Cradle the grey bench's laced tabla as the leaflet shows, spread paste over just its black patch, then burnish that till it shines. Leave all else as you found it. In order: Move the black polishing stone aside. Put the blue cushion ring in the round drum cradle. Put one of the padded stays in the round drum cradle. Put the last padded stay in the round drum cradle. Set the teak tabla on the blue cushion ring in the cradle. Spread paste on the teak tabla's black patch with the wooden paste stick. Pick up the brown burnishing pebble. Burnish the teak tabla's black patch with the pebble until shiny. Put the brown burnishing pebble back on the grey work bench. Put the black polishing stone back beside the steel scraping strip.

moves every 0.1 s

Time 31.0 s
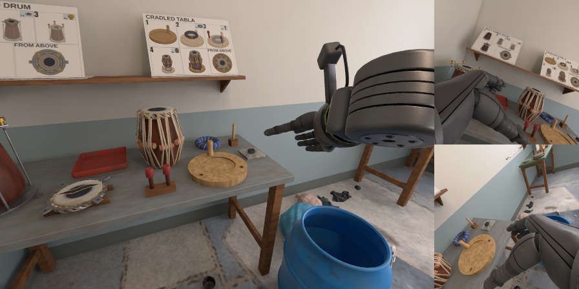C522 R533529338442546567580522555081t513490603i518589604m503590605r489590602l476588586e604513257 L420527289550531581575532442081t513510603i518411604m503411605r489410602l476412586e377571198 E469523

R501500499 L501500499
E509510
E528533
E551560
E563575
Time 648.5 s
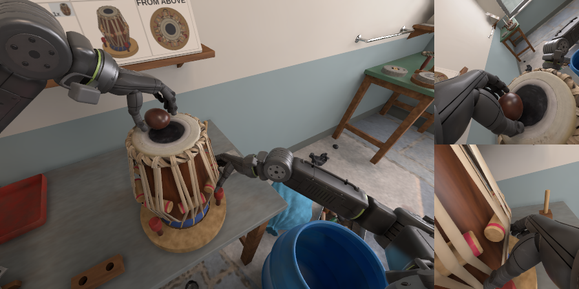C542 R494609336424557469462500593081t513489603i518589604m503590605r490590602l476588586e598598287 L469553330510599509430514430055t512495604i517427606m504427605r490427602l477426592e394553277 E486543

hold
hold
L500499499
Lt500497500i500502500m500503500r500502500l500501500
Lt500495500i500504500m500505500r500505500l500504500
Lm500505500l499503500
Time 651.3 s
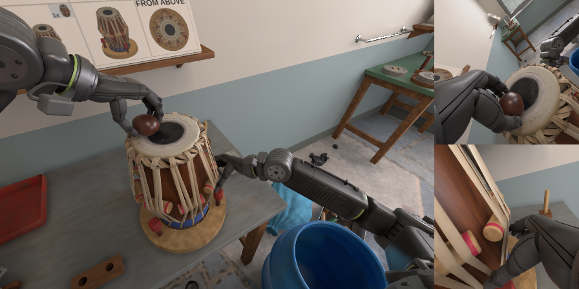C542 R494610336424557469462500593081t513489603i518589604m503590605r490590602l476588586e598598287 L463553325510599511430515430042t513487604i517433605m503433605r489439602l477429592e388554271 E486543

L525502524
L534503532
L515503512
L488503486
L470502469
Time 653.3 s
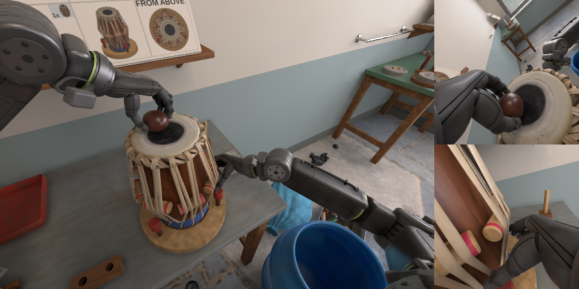C542 R493610336424557469462500593081t513489603i518589604m503590605r490590602l476588586e598598287 L466553327510599511430515430042t512488604i518434605m503433605r489439602l477429592e391554274 E486543

L485502484
L511502511
L530503528
L530503527
L506503504
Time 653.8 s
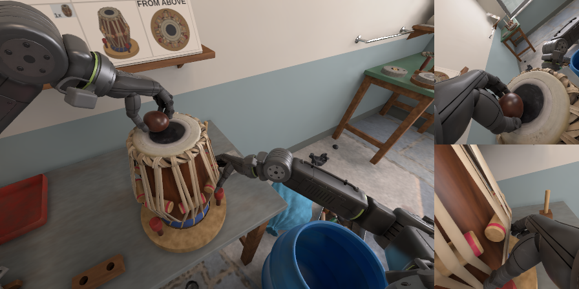C542 R493610336424557469462500593081t513489603i518590604m503590605r490590602l476588586e598598287 L469554330510599510430514430042t512488604i517434605m503433605r489439602l477429592e394554277 E486543

L481502480
L472502472
Lt503467490
L505503504
L523503523
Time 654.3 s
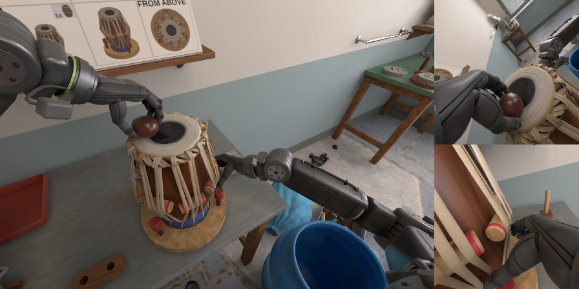C542 R494610336424557469462500593081t513489603i518589604m503590605r490590602l476588586e598598288 L464554324510599511430515430042t512488604i518434605m503433605r489439602l477429592e390555273 E486543

L522503521
L508503506
L485503483
L472503471
L481503481
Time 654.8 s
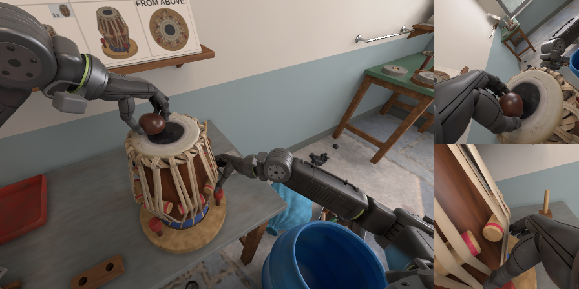C542 R493610336424557469462500593081t513489603i518589604m503590605r490590602l476588586e598598287 L465553325510599511430515430042t512488604i518434605m503433605r489439602l477429592e390555273 E486543

L502502501
L524502524
L533503532
L515503513
L488503486
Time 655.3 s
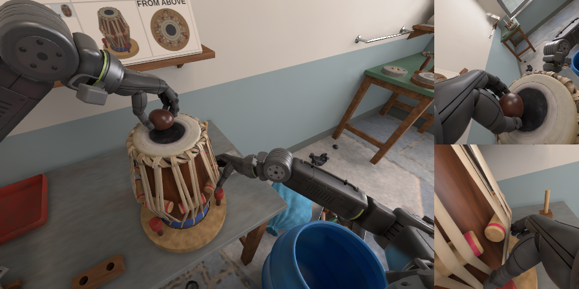C542 R494610336424557469462500593081t513489603i518589604m503590605r490590602l476588586e598598288 L470554330510599510430514430042t512488604i518434605m503433605r489439602l477429592e396554279 E486543

L471503469
L471503470
L493502493
L517502517
L526503524
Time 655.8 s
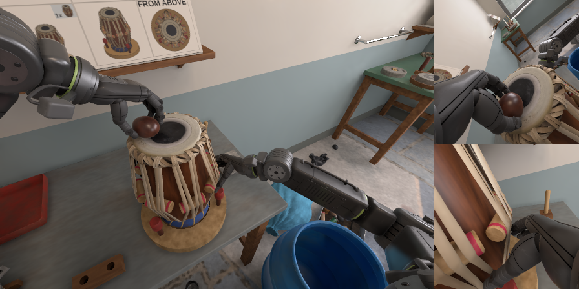C542 R494610336424557469462500593081t513489603i517590604m503590605r490590602l476588586e599598288 L465553325510599511430515430042t512488604i518434605m503433605r489439602l477429592e391556275 E486543

hold
L495502493
L477502476
hold
L492503492
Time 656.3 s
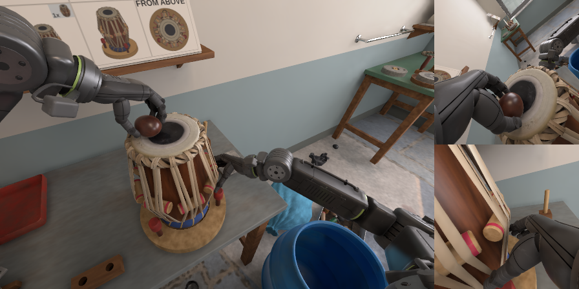C542 R493610336424557469462500593081t513489603i518589604m503590605r490590602l476588586e598598287 L464553323510599511430515430042t512488604i518434605m503433605r489439602l477429592e390556273 E486543

L515503514
L528503527
L519503517
L498503496
L475503473
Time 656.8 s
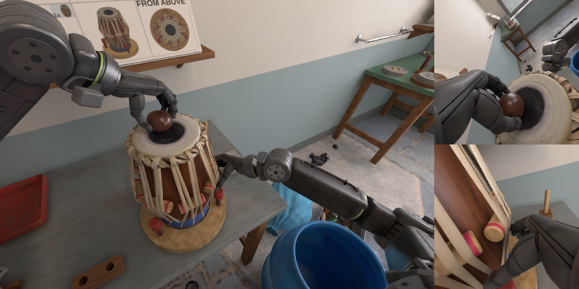C542 R493610336424557469462500593081t513489603i518589604m503590605r490590602l476588586e598598287 L469554328510599510430514430042t512488604i518434605m503433605r489439602l477429592e394555277 E486543

L466502465
L485502484
L510502510
L521502520
Lm502512497r501505499
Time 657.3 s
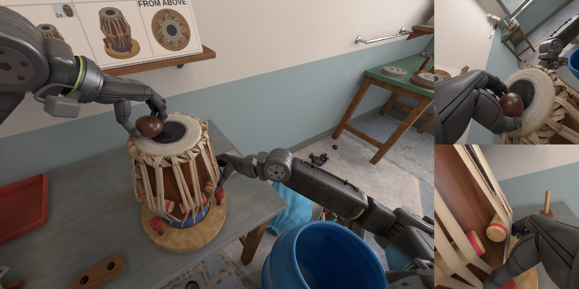C542 R494610336424557469462500593081t513489603i517590604m503590605r490590602l476588586e598598288 L466554325510599510430515430042t512488604i518434605m503433605r489439602l477429592e392556275 E486543

L506502504
hold
hold
L498503497
L486503485
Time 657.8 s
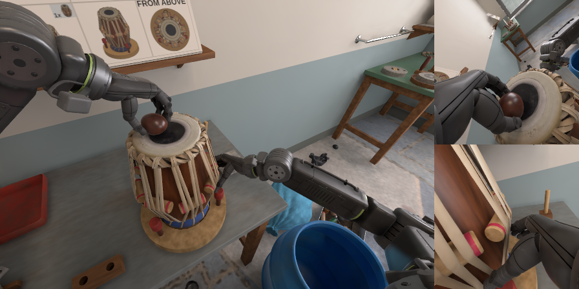C542 R494610336424557469462500593081t513489603i518589604m503590605r490590602l476588586e598598287 L468553326510599511430515430042t513488604i518434605m504433605r490439602l477429592e393556276 E486543

L476503475499500500500
L489503488
L512503511
L529503528
L529503528
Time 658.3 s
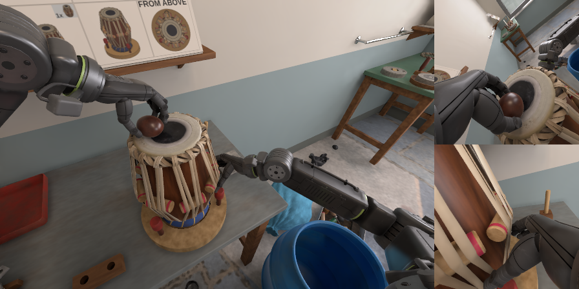C542 R494610336424557469462500593081t513489603i517590604m503590605r490590602l476588586e599598288 L468554326510599510430514430042t513488604i518434605m504433605r490440602l477429592e393556277 E486543

L507503505
L483503481
L475503473
hold
L504503503
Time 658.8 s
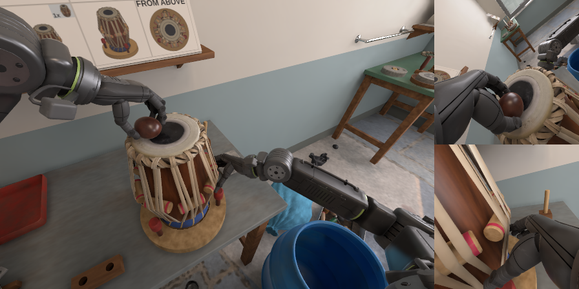C542 R494610336424557469462500593081t513489603i518589604m503590605r490590602l476588586e598598288 L465554323510599511430515430042t513488604i518434605m504433605r490439602l477429592e390556273 E486543

L522503521
hold
L508503506
L485503484
L472503471
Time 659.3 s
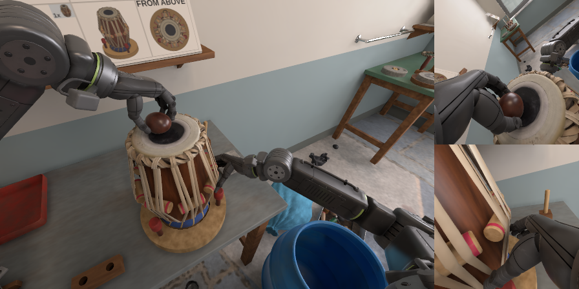C542 R493610336424557469462500593081t513489603i518589604m503590605r490590602l476588586e598598287 L469554326510599510430514430042t513488604i518434605m504433605r490439602l477429592e393556276 E486543

L481503481
L502503501
L524503524
L533503532
L515503513
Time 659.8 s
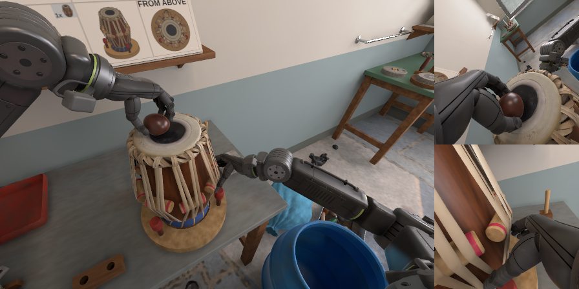C542 R494610336424557469462500593081t513489603i518590604m503590605r490590602l476588586e598598288 L470554328510599510430514430042t513488604i518434605m504433605r490440602l477429592e395555278 E486543

L488502485
L470502468
L470502470
L493503494
L518504517
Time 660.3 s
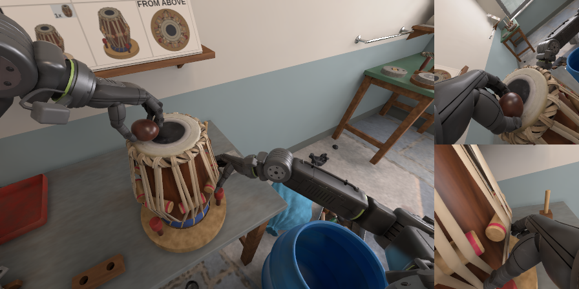C542 R494610336424557469462500593081t513489603i518590604m503590605r490590602l476588586e599598288 L465554322511599511430515430042t513488604i518434605m504433605r490440602l477429592e390557273 E486543

L526503525
hold
L495503493
L475502474
L477502476
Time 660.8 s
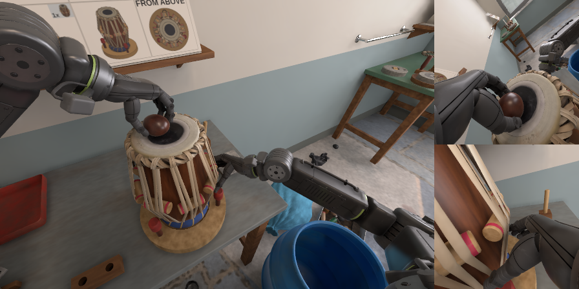C542 R493610336424557469462500593081t513489603i518589604m503590605r490590602l476588586e598597287 L467554324510599510430514430042t513488604i518434605m504433605r490440602l477429592e392556275 E486543

L492503492
L515503515
L529504528
L519503517
L497503495
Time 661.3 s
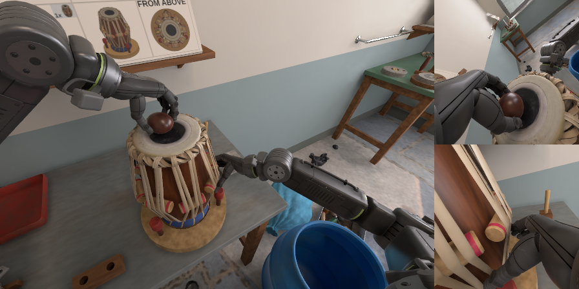C542 R493610336424557469462500593081t513489603i518589604m503590605r490590602l476588586e598598288 L471554328510599510430514430042t513489604i518434605m504433605r490440602l477429592e396555279 E486543

L474503474
L466503466
L485503485
L512503511
L529503527t503467490i498518496m499512497r501506498
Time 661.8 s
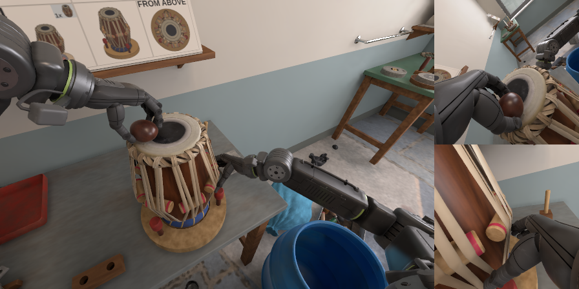C542 R494610336424557469462500593081t513489603i517590604m503590605r490590602l476588586e599598288 L465554322511599510430515430042t513489604i518434605m504433605r490440602l477429592e390556274 E486543

L529503527
L507503504
L483503481
L475503474t500466490m501511498r501503499
hold
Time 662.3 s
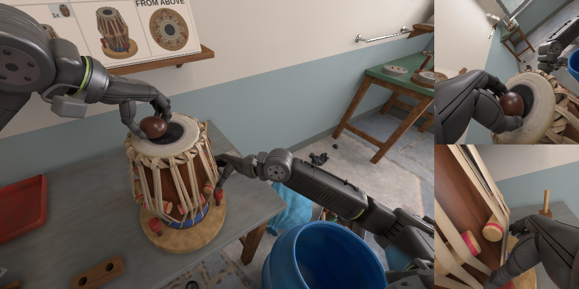C542 R493610336424557469462500593081t513489603i518589604m503590605r490590602l476588586e598598287 L467554323510599510430514430042t515488604i516433605m503433605r490440602l477429592e391556274 E486543

L504503503
L522503522
L522503520t499467491
L508503506
L484502482
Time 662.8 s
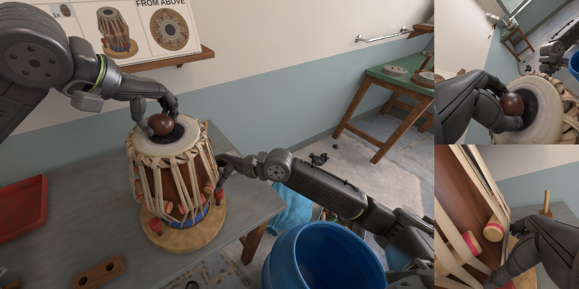C542 R493610336424557469462500593081t513489603i518589604m503590605r490590602l476588586e598598287 L471554326510599509430514430042t514488604i516434605m503433605r490440601l477429592e394555278 E486543

L470502469
L481503480t499468490m501513497r501504499
L503503502
L525504525
L534504533
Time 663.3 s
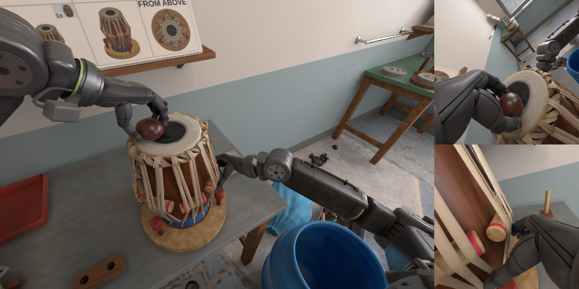C542 R494610336424557469462500593081t513489603i517590604m503590605r490590602l476588586e599598288 L468554324510599510430514430042t512488604i516434605m503433605r490439601l477429592e392556276 E486543

L515503513
L487502485
L469502468
L470502470
L494503494
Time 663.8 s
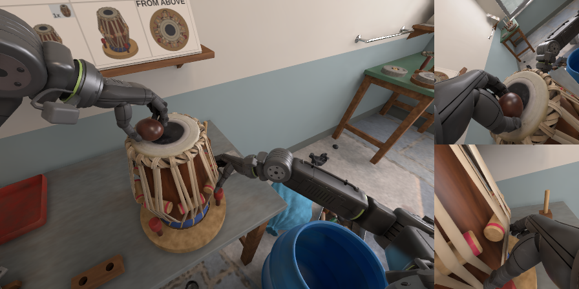C542 R493610336424557469462500593081t513489603i518589604m503590605r490590602l476588586e598598287 L467554322510599511430515430042t512488604i516434605m503433605r490439601l477429592e389556272 E486543

L518504517
L526504525
hold
L496504494
L477503476t501465490i500516497m501511498r501503500
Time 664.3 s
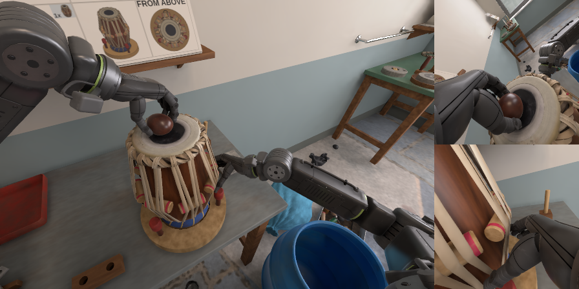C542 R493610336424557469462500593081t513489603i518589604m503590605r490590602l476588586e598598288 L471554326510599510430514430042t511489604i516435605m503434605r490440601l477429592e394556278 E486543

hold
L492503491
L516503514t502467491i500518497m501513497
L529503527
L519503517
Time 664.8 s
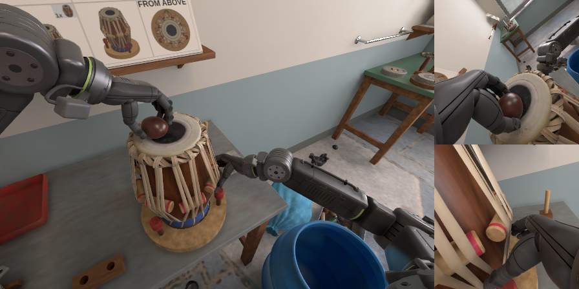C542 R494610336424557469462500593081t513489603i517590604m503590605r490590602l476588586e599598288 L470554325510599510430514430042t510489604i517435605m504433605r490438602l477429592e394556278 E486543

L498503496
L475503474t504466490
L467503466
L485503484
L510503509
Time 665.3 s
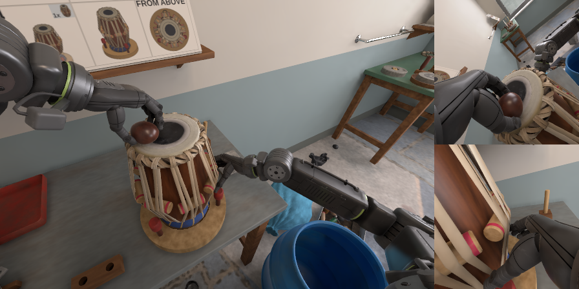C542 R494610336424557469462500593081t513489603i518589604m503590605r490590602l476588586e598598288 L465554319511599511430515430042t512488604i518434605m504432605r490438602l477429592e388556271 E486543

L521503519
hold
L507503505
hold
hold
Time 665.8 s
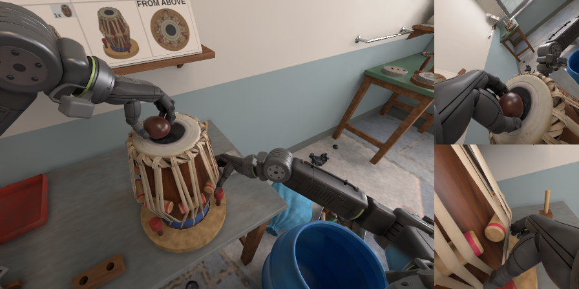C542 R494610336424557469462500593081t513489603i518589604m503590605r490590602l476588586e598598288 L470554324510599510430514430042t512488604i517434605m504433605r490439602l477429592e393555277 E486543

L498503498
L485503485
L476503475
L488503487500501501500
L511503509
